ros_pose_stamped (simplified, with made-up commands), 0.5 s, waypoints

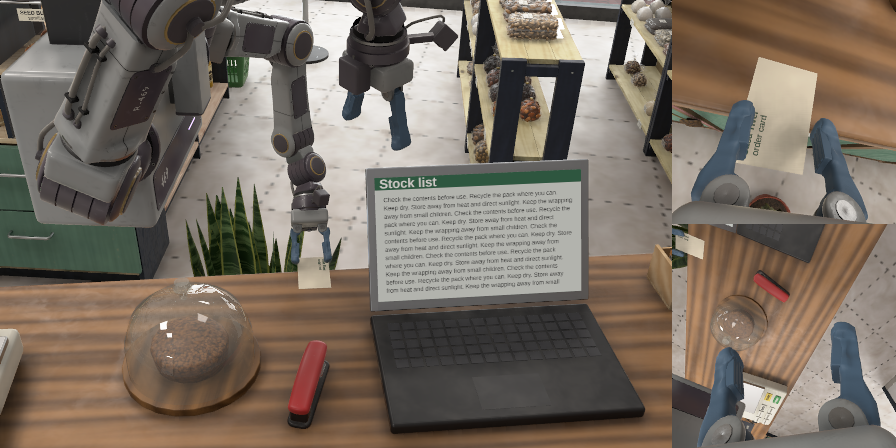R 354 -114 511, 0 11 -99, 69 -72 -7, 72. L 233 279 26, 11 -73 -67, -99 -15 0, 47. Base. Camera 359 -947 922, -5 83 -55, 100 6 0
right_pose: {position: {x: 0.3536, y: -0.1145, z: 0.5113}, orientation: {x: -0.927, y: -0.370, z: -0.021, w: 0.048}}
right_gripper: {position: 0.0720}
left_pose: {position: {x: 0.2329, y: 0.2794, z: 0.0256}, orientation: {x: 0.693, y: -0.598, z: 0.306, w: 0.264}}
left_gripper: {position: 0.0470}
base: {forward: 0.0000, left: 0.0000, turn_left: 0.000}

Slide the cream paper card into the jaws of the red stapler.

right_pose: {position: {x: 0.3535, y: -0.1144, z: 0.5113}, orientation: {x: -0.927, y: -0.371, z: -0.021, w: 0.048}}
left_pose: {position: {x: 0.2321, y: 0.2872, z: 0.0104}, orientation: {x: 0.695, y: -0.594, z: 0.310, w: 0.261}}
left_gripper: {position: 0.0710}
base: {forward: -0.0004, left: 0.0000, turn_left: 0.000}
